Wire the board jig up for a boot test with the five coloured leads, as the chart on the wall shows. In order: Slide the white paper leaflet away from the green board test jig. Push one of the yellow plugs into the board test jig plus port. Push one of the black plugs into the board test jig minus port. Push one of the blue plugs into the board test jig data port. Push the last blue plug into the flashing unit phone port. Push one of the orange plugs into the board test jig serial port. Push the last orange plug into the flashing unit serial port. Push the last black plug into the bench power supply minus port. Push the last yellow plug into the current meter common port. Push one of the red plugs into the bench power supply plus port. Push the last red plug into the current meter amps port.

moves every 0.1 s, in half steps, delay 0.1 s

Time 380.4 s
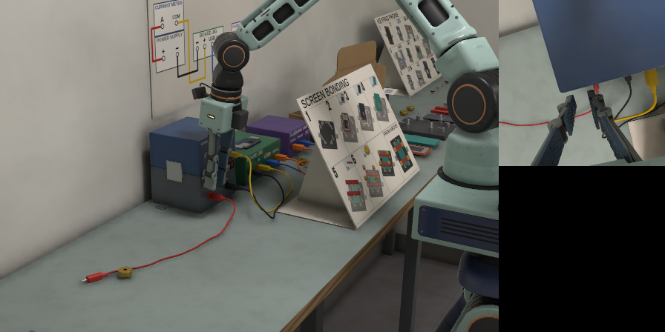C520 R478645624487599507550500587025e559527624

R439500413e444522465
R442500413e446522461
R444500419e451524460
R453502430e459522464
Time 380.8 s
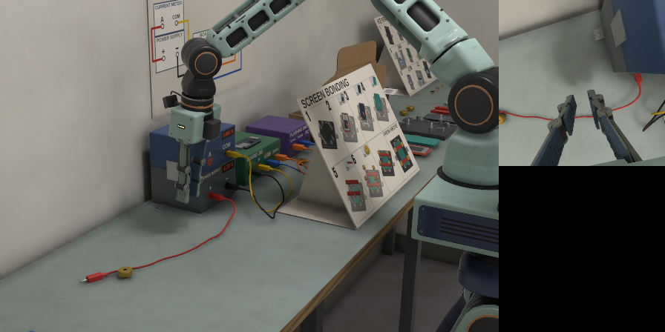C520 R465645604488599507550500587025e546532616

R464500447e469518474
R477500467
R481500472500498503500
R475500461501494502500
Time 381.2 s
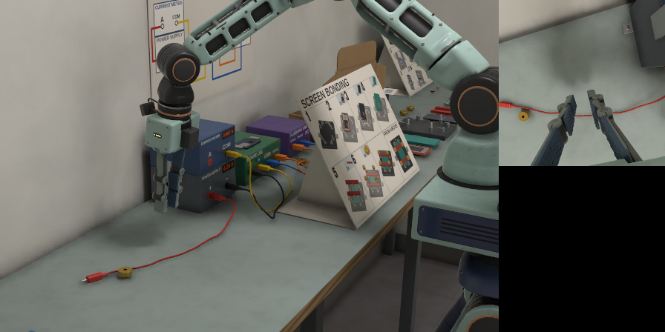C520 R458645594488599507550500587025e541536611

R461498441500488500500
R449500426500476500500
R445502421500462503500
R450502427501452504500e468540479
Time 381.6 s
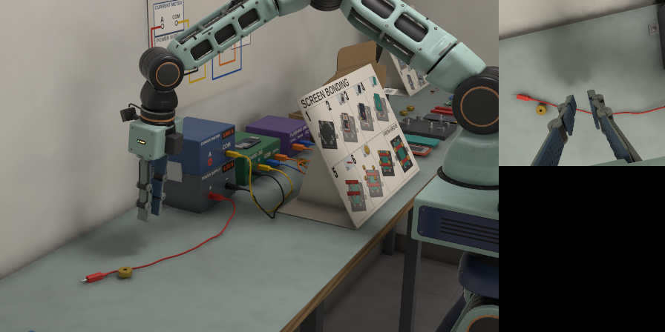C520 R449645580487599505537500593025e533543603

R459500441501448504503
R466500453499446506500
R469500458499446506500
R471500459498446504500
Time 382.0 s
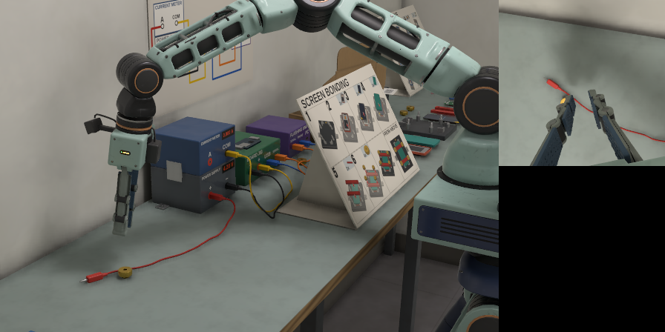C520 R440645568483599500497500600028e528550601

R472500461500446503500
R473502463498446504500
R474512464498452504500
R481538472498462504500
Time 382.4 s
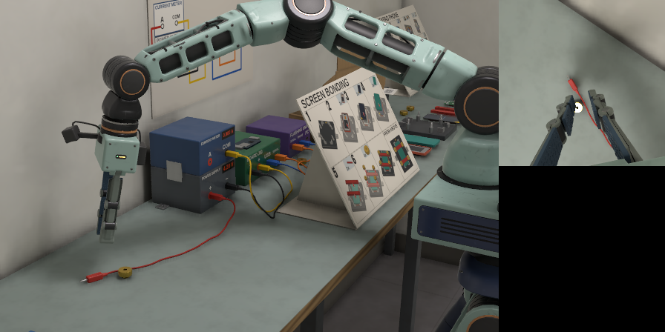C520 R434646560482598492458500591028e524558598

R487554480498474501500
R492548493e490538500
R497530500
R501514502500500503500
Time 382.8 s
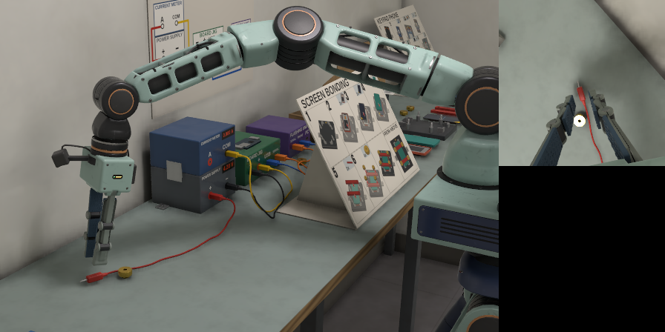C520 R431656556484598489444500583028e521566598

hold
hold
hold
hold
R500500500
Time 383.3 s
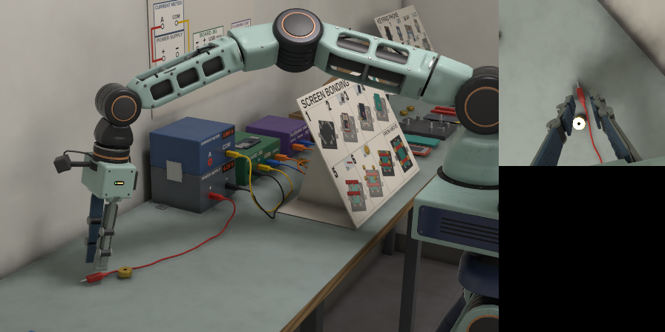C520 R431657556483598488444500583028e522566598

R500502500500498500500
R499506498
R500510497500498500500
R502512499500496500500
R500510500
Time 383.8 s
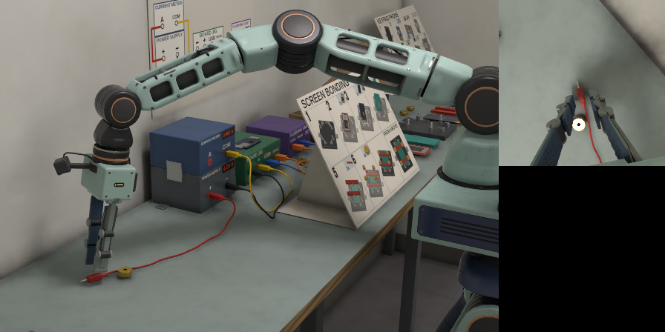C520 R431658556483598488443500582028e521567598

R500510500
R500510500
R500510500
R500510500
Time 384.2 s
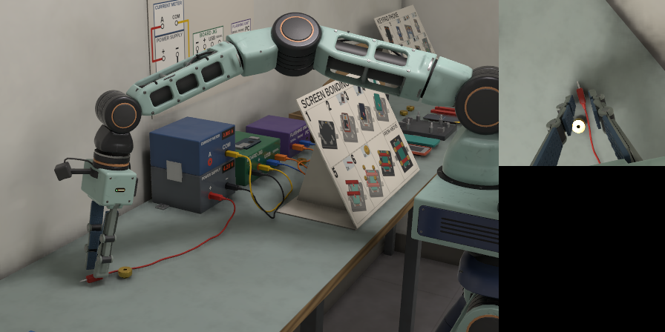C520 R431660556483598488442500581028e521568598

R500510500
R500510500
R500510500
R500510500
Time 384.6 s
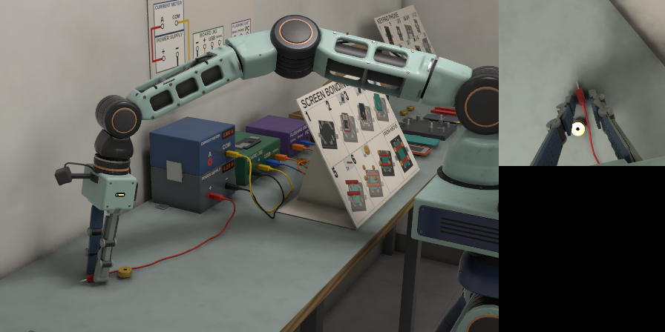C520 R431663556483598488442500581028e521569598

R500510500
R500500500
hold
hold
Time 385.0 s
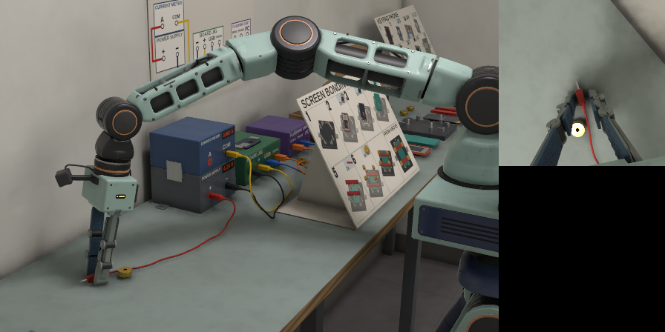C520 R431663556483598488442500581028e521569598

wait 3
R499500498500500500490
R499500498500500500472
R500500500
hold
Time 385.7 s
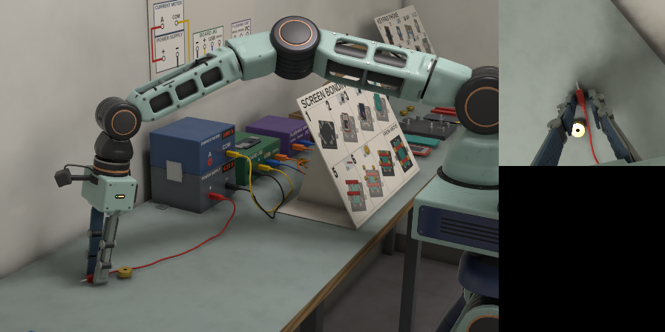C520 R431663556483598488442500581017e521569598

hold
hold
R500492500
R500480500
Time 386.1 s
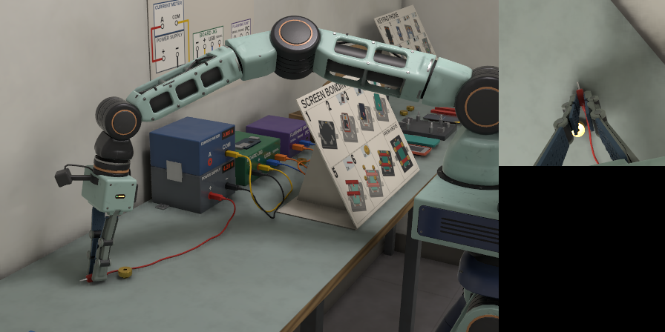C520 R431663556483598488442500581011e521569598

R510460510500504500500
R524440524502512499500
R542436543500520500500
R560450560499528498500
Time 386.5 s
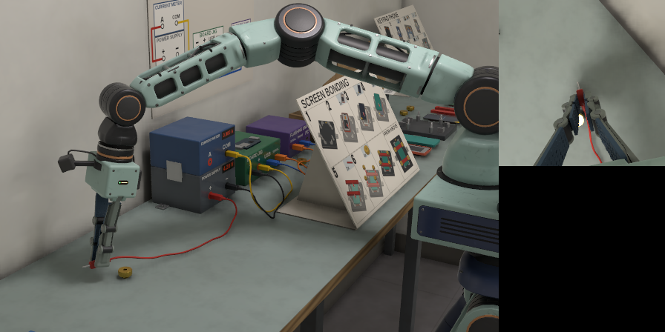C520 R435652559482598490447499585011e526557603

R570464570499534498500e556424558
R574466571500536497500e561426549
R573466570500536497500e563430537
R571466571500536497500
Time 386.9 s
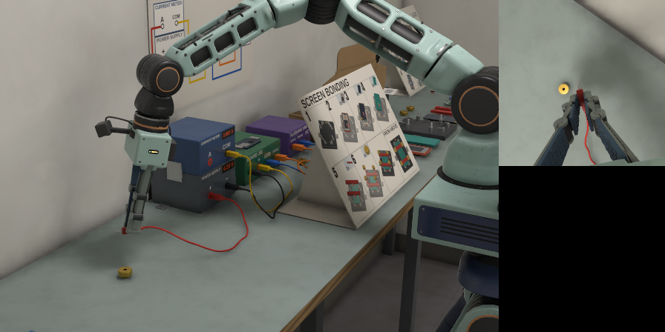C520 R450644574479598494471499596011e540539614

R570470572499536498500
R569472575499536498500
R569472578500538497500
R566476580500538497500
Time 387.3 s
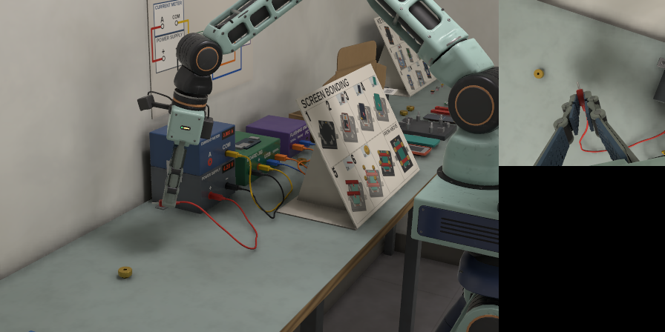C520 R465637590478598499498500600011e555525618

R561480584500536497500e561460510
R559486588500536497500e557468511
R555490589500536500500e551474506
R552494592500536500500e547478504
